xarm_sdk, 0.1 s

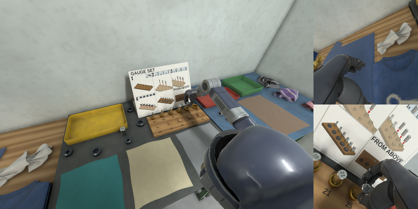R 481 -558 76, 0 0 -100, 97 -24 0, 16, tips 15 31 124, 24 61 125, 6 63 125, -10 43 56, -22 42 51. L 372 441 223, 0 0 -100, -98 -21 0, 96, tips 15 12 123, 21 -106 124, 4 -106 125, -13 -107 122, -28 -104 102. Base. Head -34 41. Camera 102 -48 601, 62 -42 -66, -56 -83 0
right.set_servo_cartesian([481.4, -557.7, 76.3, 179.8, 0.0, 76.4])
right.set_gripper_position(141)
right.move_thumb(14.7, 31.0, 124.0)
right.move_index(23.9, 61.3, 125.1)
right.move_middle(5.9, 62.6, 125.3)
right.move_ring(-10.0, 42.8, 55.6)
right.move_little(-21.9, 41.8, 51.0)
left.set_servo_cartesian([371.8, 440.8, 222.7, 179.9, 0.0, -78.1])
left.set_gripper_position(850)
left.move_thumb(15.1, 12.0, 123.1)
left.move_index(21.1, -105.7, 124.2)
left.move_middle(4.0, -106.2, 125.3)
left.move_ring(-12.5, -106.9, 121.5)
left.move_little(-28.1, -104.4, 102.2)
base.move(0.0, 0.0, 0.0)
head.move(-34.2, 41.4)

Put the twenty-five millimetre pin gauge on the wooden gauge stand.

right.set_servo_cartesian([481.0, -558.4, 72.4, 179.8, 0.1, 76.4])
right.set_gripper_position(13)
right.move_thumb(18.1, 59.1, 112.9)
right.move_index(21.4, 47.2, 120.0)
right.move_middle(5.2, 47.7, 118.4)
right.move_ring(-10.2, 42.3, 56.1)
right.move_little(-21.2, 41.0, 51.8)
left.set_servo_cartesian([371.6, 440.9, 222.8, 179.9, -0.1, -78.1])
base.move(0.1, 0.0, 0.0)
